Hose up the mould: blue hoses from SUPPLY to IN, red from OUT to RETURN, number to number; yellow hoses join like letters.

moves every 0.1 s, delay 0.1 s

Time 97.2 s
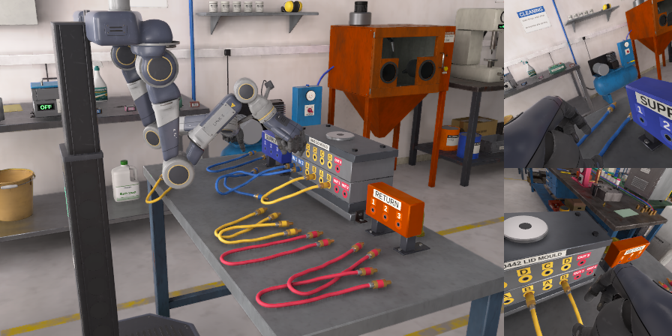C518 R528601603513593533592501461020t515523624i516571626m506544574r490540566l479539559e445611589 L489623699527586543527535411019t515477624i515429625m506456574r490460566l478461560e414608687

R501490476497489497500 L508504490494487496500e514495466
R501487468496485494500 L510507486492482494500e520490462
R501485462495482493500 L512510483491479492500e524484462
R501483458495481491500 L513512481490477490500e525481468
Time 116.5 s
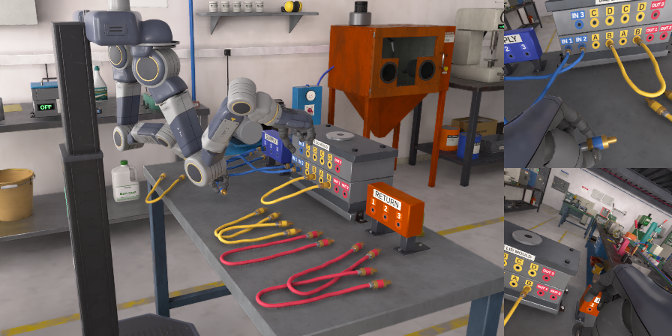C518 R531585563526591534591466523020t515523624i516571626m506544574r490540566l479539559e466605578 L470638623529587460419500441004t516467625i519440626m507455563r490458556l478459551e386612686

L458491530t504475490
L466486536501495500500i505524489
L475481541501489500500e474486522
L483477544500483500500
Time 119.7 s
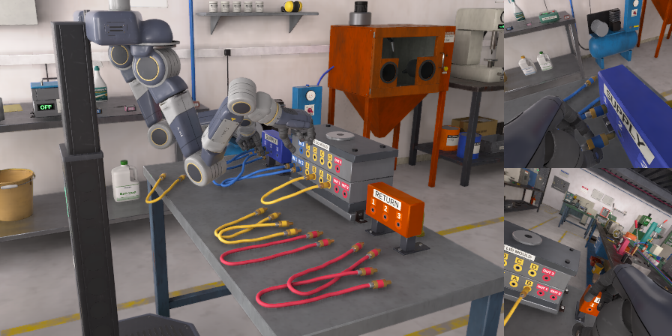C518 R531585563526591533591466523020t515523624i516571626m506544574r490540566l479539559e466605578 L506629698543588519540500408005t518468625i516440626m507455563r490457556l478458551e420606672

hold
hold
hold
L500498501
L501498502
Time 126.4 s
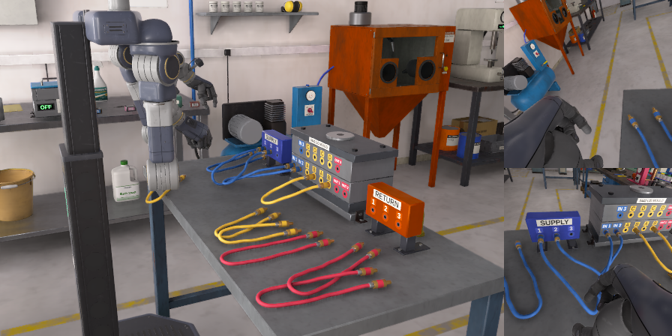C518 R451615668504586550599504486020t515523624i516571626m506544574r490540566l479539559e435612580 L454594752530595487441508420019t515477624i515429625m506457574r490460566l479461560e412608692

R471506516501500497500 L467482530513519492500
R482504509501500499500 L470484526512517492500
R491502503501500500500 L478488519510512493500
R497500500 L486492511506508495500
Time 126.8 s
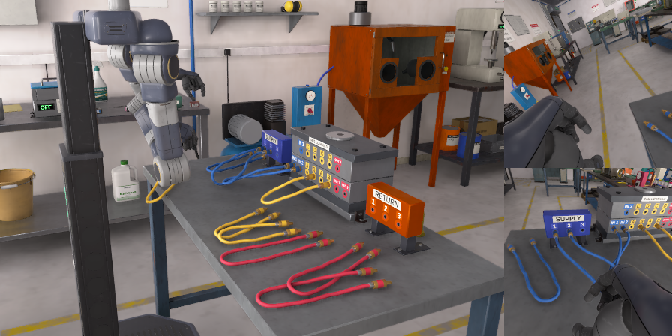C518 R440618675508585552599500485020t515523624i516571626m506544574r490540566l479539559e440611591 L440586766539592496424530442019t515477624i515429625m506457574r490460566l479461560e414604705

L493496504503504498500
hold
L500499499500500500500
hold
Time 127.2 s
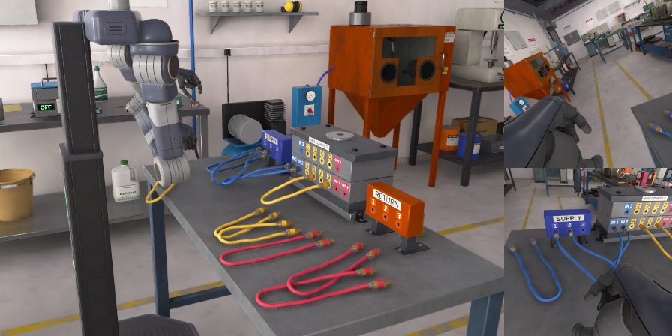C518 R439618675508585552599500485020t515523624i516571626m506544574r490540566l479539559e440611592 L438585768542591497422534447019t515477624i515429625m506457574r490460566l479461560e413602710

hold
hold
R500499498 L500500497
R501500497 L501500496
hold
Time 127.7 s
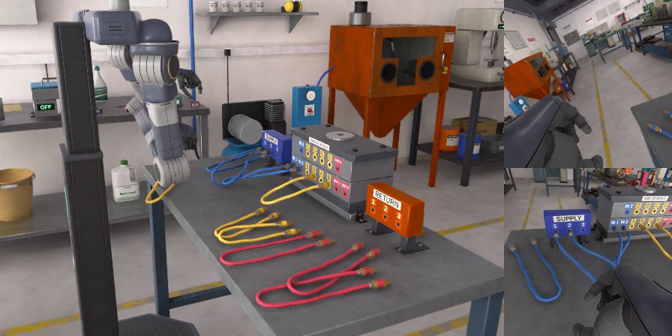C518 R440618675508585552599500485020t515523624i516571626m506544574r490540566l479539559e440611591 L438585768542591497422534447019t515477624i515429625m506457574r490460566l479461560e413603709

hold
R499499499
hold
B497501500
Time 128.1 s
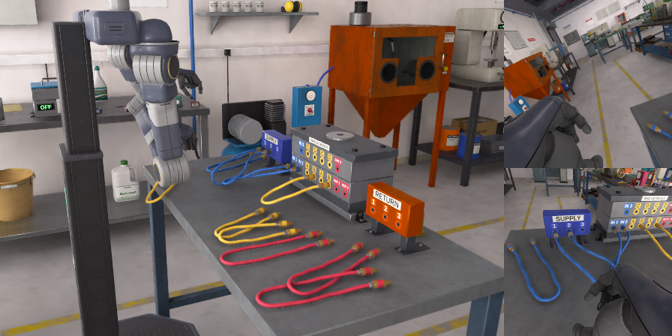C518 R440618674508585552599500485020t515523624i516571626m506544574r490540566l479539559e440611591 L438585768542591497422534447019t515477624i515429625m506457574r490460566l479461560e413603709

B486503500
B470507500
B457510500
R492498497500500499500 B451511500
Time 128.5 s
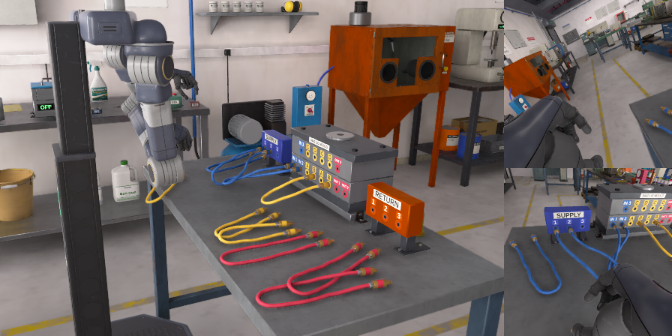C518 R432618673507585552599501485020t515523624i516571626m506544574r490540566l479539559e433611590 L431586766541591497422533447019t515477624i515429625m506457574r490460566l479461560e407603708

B453510500
R502500500 B462509499
B477506499
B492502500
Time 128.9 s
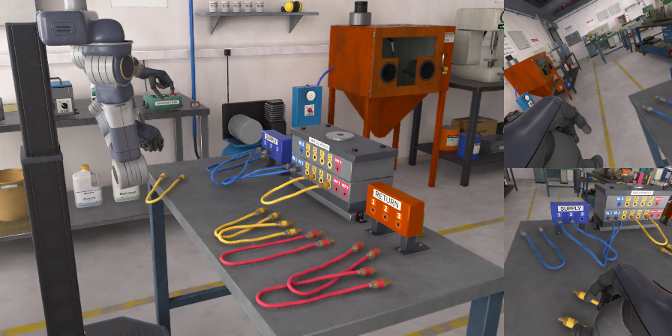C518 R410617668509585552599499485020t515523624i516571626m506544574r490540566l479539559e413611586 L408585762543590497423535447019t515477624i515429625m506457574r490460566l479461560e387603704

hold
hold
hold
hold
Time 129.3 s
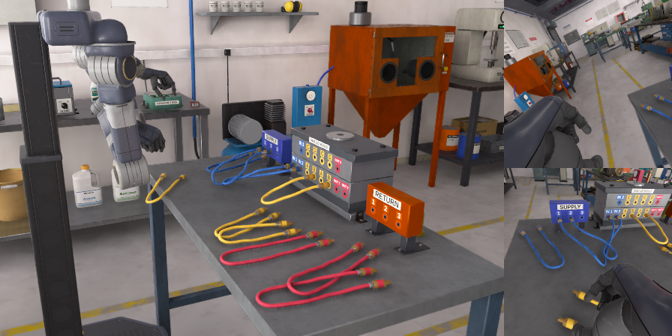C518 R412618669507585552599500485020t515523624i516571626m506544574r490540566l479539559e411611585 L411586762541591497422534447019t515477624i515429625m506457574r490460566l479461560e385603703

hold
hold
hold
hold
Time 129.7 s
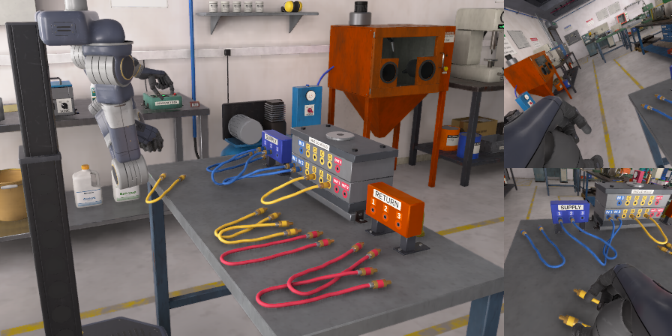C518 R411618669508585552599500485020t515523624i516571626m506544574r490540566l479539559e411611586 L409585762542591497422534447019t515477624i515429625m506457574r490460566l479461560e385603703

hold
R499506499
R499514499
R501524498
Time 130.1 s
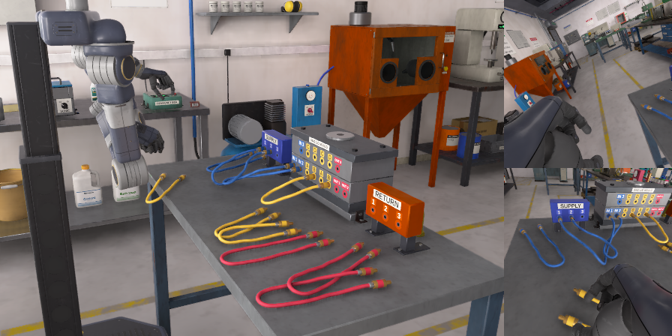C518 R411620669508585551599500485020t515523624i516571626m506544574r490540566l479539559e411611585 L410585762542591497422534447019t515477624i515429625m506457574r490460566l479461560e385603703

R502530498
R501526498
R500517499
R500508499
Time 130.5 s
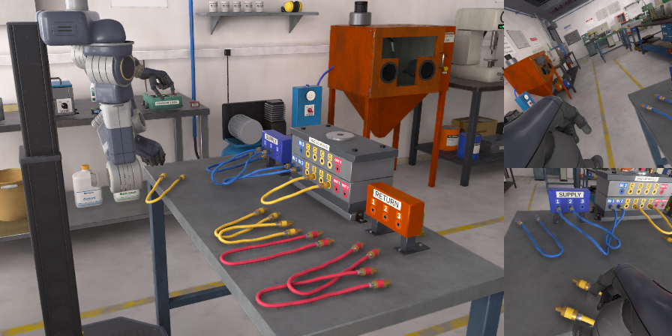C518 R412631669508585551599500485020t515523624i516571626m506544574r490540566l479539559e409612578 L410585762542591497422534447019t515477624i515429625m506457574r490460566l479461560e385603703

hold
hold
hold
R502505501
R505511505501500500500
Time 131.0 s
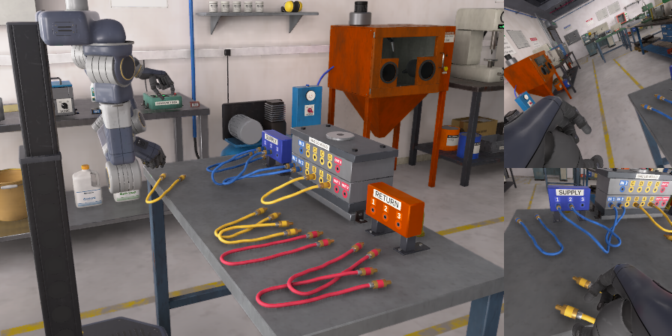C518 R412632669508585552599500485020t515523624i516571626m506544574r490540566l479539559e408612577 L410585762542591497422534447019t515477624i515429625m506457574r490460566l479461560e385603703

R509517508501499500500
R510521509501499500500
R508520506
R504517503
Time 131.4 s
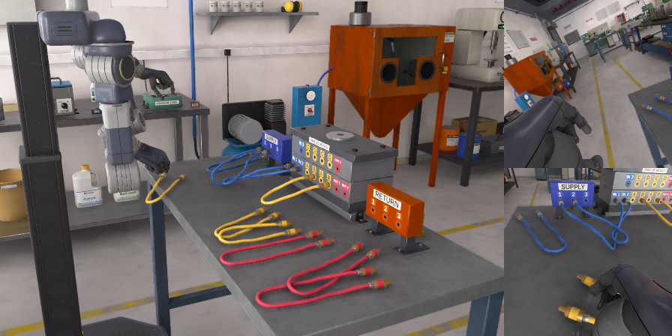C518 R415640672507585552599500486020t515523624i516571626m506544574r490540566l479539559e408612576 L410585762542591497422534447019t515477624i515429625m506457574r490460566l479461560e385603703

R501513500
R500508499
hold
Rt499500500
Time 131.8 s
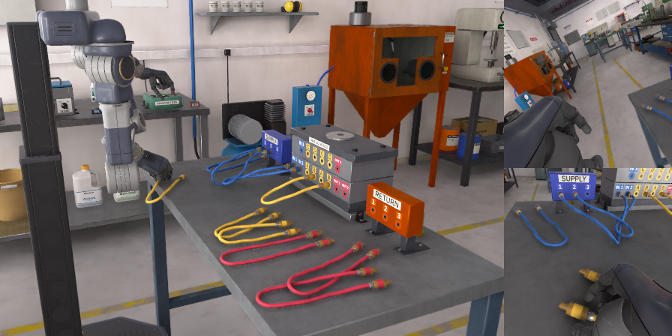C518 R417645674507585553599500486020t516523624i516571626m506544574r490540566l479539559e407612576 L410585762542591497422534447019t515477624i515429625m506457574r490460566l479461560e385603703

Ri499499500
hold
Rt499504500i499496500
Rt499505500i499495500
Ri500494500
Rt499505500i500493500
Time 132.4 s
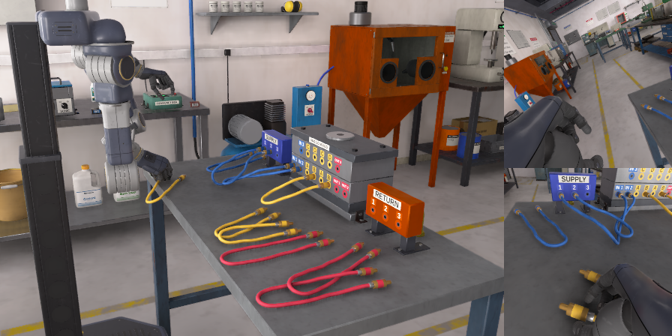C518 R417645674508584553599500486015t515526624i515569626m506544574r490540566l479539559e407612576 L410585762542591497422534447019t515477624i515429625m506457574r490460566l479461560e385603703

R498502499500499500500t500504500i501493500
Rt499505500i500493500
Rt499504500i500492500
Rt499505500i500492500
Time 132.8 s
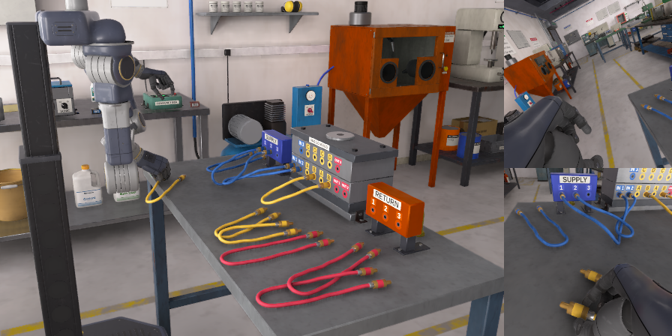C518 R417645674507584553599500487008t516530625i516562626m506544574r490540566l479539559e407612575 L410585762542591497422534447019t515477624i515429625m506457574r490460566l479461560e385603703

Rt500505499i501493498
Rt501514495i503485494m500500498r500500498l500500498
Rt502523491i504477489m500500497r500500497
Rt502525490i505476489m500500497r500500497l501500497
